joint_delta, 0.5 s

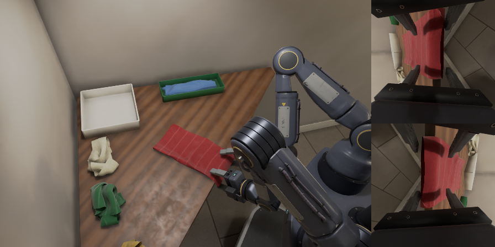R joints 6 71 23 133 -164 80 46, 437 -44 -2, 80 17 -57, 56 12 82, 66. L joints -19 65 -3 135 -164 72 75, 431 59 -1, 80 -17 -58, -56 12 -82, 66. Torso joints 460. Base. Camera 343 521 889, 28 -55 -78, -87 -50 4

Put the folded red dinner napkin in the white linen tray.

R497474521488566447480508 L492472506481542422476508 B500500500
